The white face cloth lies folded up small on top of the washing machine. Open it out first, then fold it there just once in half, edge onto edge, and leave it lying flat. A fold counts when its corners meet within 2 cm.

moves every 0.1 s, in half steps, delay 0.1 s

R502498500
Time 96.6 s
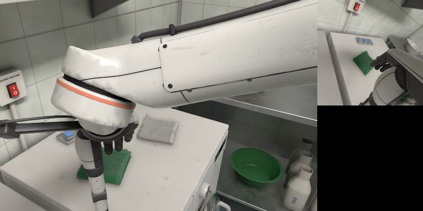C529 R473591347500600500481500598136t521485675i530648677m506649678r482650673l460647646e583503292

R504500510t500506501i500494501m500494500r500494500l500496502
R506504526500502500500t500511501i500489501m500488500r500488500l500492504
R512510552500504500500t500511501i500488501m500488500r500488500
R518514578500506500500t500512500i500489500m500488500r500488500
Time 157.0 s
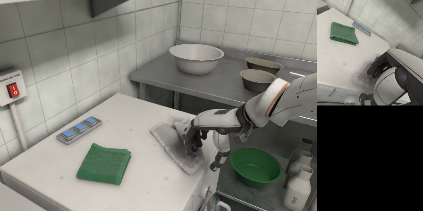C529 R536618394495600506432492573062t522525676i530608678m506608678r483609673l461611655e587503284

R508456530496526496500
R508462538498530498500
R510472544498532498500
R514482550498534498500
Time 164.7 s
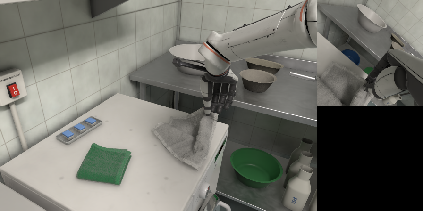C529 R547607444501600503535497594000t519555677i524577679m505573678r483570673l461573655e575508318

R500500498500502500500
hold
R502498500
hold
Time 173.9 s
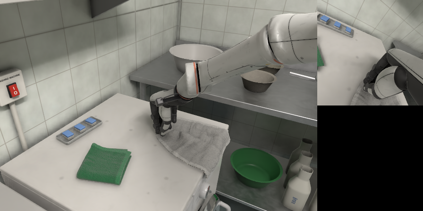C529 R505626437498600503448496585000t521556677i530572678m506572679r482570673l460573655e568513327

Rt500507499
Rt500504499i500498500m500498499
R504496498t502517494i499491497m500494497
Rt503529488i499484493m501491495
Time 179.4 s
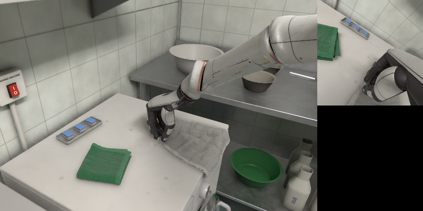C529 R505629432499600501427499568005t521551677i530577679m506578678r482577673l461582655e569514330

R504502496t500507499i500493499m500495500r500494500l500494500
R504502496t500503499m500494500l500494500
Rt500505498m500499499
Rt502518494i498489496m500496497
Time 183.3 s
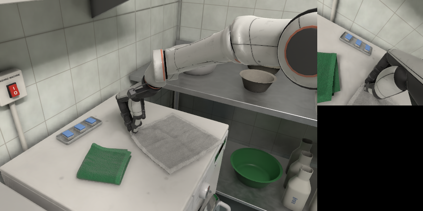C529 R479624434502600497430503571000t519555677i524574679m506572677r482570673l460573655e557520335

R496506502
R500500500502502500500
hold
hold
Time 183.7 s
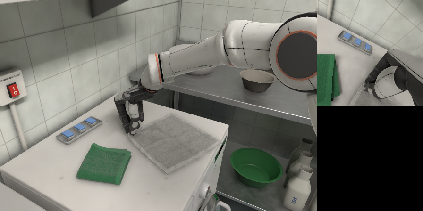C529 R478625435502600498431503573000t519555677i524574679m506572677r482570673l460573655e556521336

hold
Rt506537484
Rt505522491i505490496m500503499r499509501l498509501
Rt503491499i504513500m500518501r499529502l498522502
Rt502472500i504532499m500535502r500532500l500534500
Rt501465501m500527501r501522499l501525499
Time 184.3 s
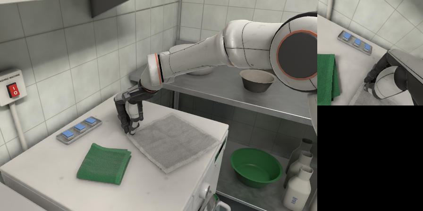C529 R478625435502600498431503573006t521555675i529580679m506583677r481589675l458588657e556521336

Ri501519499m500516500r501510498
Rt500490499i501508499m500507499r500508499l502508499
Rt500499500
Ri500503500
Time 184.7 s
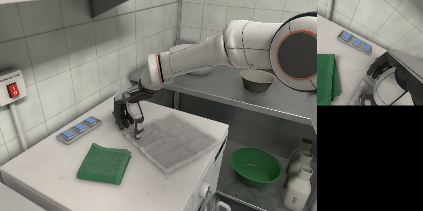C529 R478625435502600498431503573063t521523676i530607678m505607678r482607673l461610655e556521336

R502498498
hold
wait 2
R500496500
R496496502
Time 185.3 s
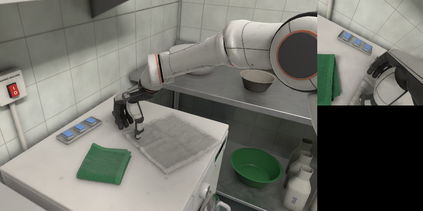C529 R477625435502600498431503573064t521524677i530609678m505609678r482609673l461612655e556521336

R488496508
R484494510
R484488512500502500500
R486480510502504502500
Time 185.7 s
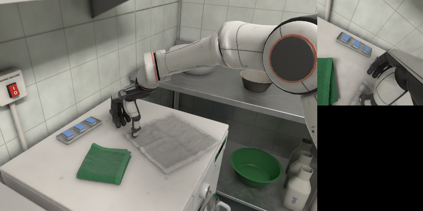C529 R474624437502600497432504573064t521524677i530609678m505609678r482609673l461612655e554523338

R494466510504510504500
R506458512504518504500
R526466522504524502500
R544482532502530500500
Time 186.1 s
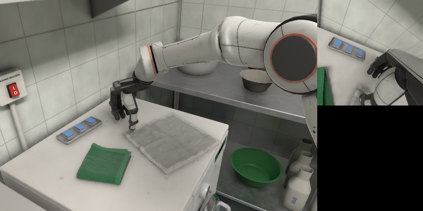C529 R475617441500600500441500581064t521524677i530609678m505609678r482609673l461612655e555521336

R558496540500534500500
R560498544502536500500
R562500544502536500500
R562502544502536500500
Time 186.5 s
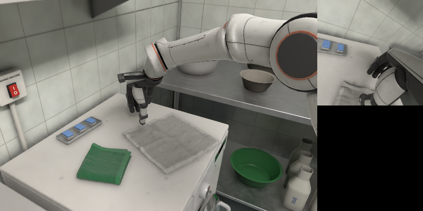C529 R487617451499600500465500594064t521524677i530609678m505609678r482609673l461612655e557521337

R564502544500536498500
R564502544500536498500
R562500544502536498500
R560500544502536498500
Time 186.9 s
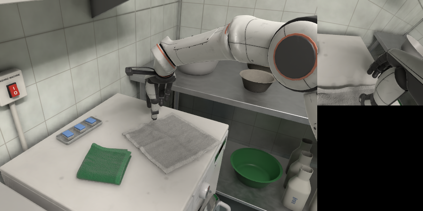C529 R501617461499600500493500600064t521524677i530609678m505609678r482609673l461612655e558524341

R558502542500534498500
R556502538500532498500
R544500528502524498500
R528500518502514498500
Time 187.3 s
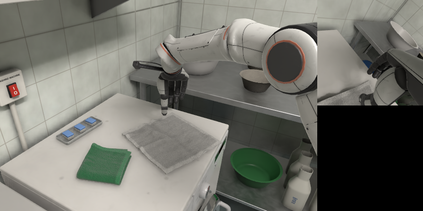C529 R512618469499600500516500599064t521524677i530609678m505609678r482609673l461612655e558527345

R514500508500506498500
hold
hold
hold
R512514500500498500500t500506500i500496500m500495500r500495500l500496500
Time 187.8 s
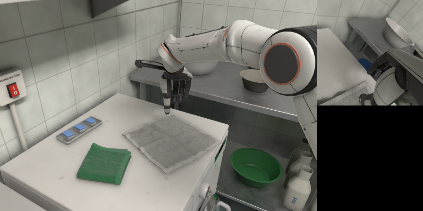C529 R513618470500600500518500598064t521524677i530609678m505609678r482609673l461612655e558528346

R524532500500496500500
R528544500500496500500t500506500i500496500m500495500r500495500l500496500
R524540500502496500500t500505500i500496500m500495500r500495500l500496500
R514530500t500504500i500496500m500495500r500495500l500496500
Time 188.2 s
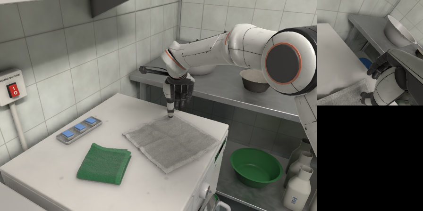C529 R518626470500600500516500599053t522530677i530605678m506604678r482604673l461608655e559528348

R508518498t500504500i500496500m500495500r500495500l500496500
R502506498t500504500i500496500m500495500r500495500l500496500
R502504496t500505500i500496500m500495500r500495500l500496500
R502504494i500496500m500495500r500495500l500495500
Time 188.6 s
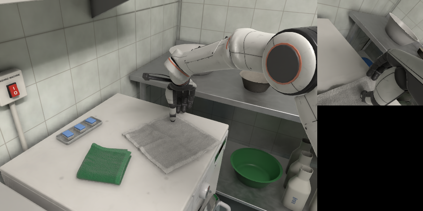C529 R519629470500600501515499599043t521534677i529600678m506597678r482598673l461603655e559529348

R502504494t500506499i500496500m500495500r500495500l500495500
R502504494500500500500i500496500m500495500r500495500l500495500
Rt500505500i500496500m500495500r500495500l500495500
R502502494i500496500m500495500r500495500l500495500
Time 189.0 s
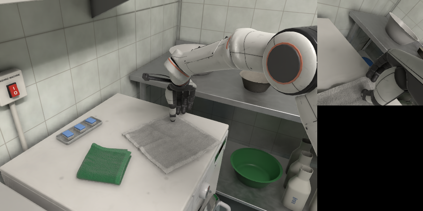C529 R519629469500600500515500599033t521538676i529595678m506591678r482591673l461597655e559528348

R502502494t500504500i500496500m500495500r500495500l500495500
R502502494t500505500i500496500m500495500r500495500l500495500
R502502494t500505500i500496500m500495500r500495500l500495500
R500502494t500505500i500496500m500495500r500495500l500495500
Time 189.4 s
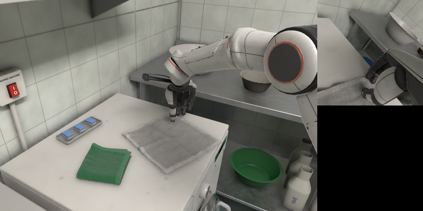C529 R519629469500600500515500599023t522543677i529590678m506585678r482585673l461590655e560527347

Rt500505500i500496500m500495500r500495500l500495500
R502504494t500505500i500496500m500495500r500495500l500495500
R502504494t500506500i500496500m500495500r500495500l500495500
R502502494t500506500i500496500m500495500r500495500l500495500
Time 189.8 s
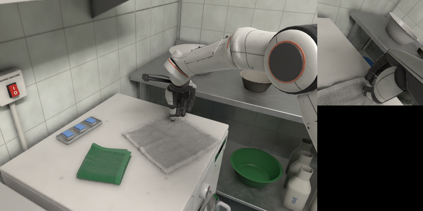C529 R518629468500600500515500599013t522548677i529585678m506578678r482579673l461584655e560527346

R502504494t500506500i500495500m500495500r500494500l500495500
Rt500506500i500495500m500495500r500494500l500494500
Rt500507500i500495500m500494500l500494500
Rt500505499i500495500l500495500
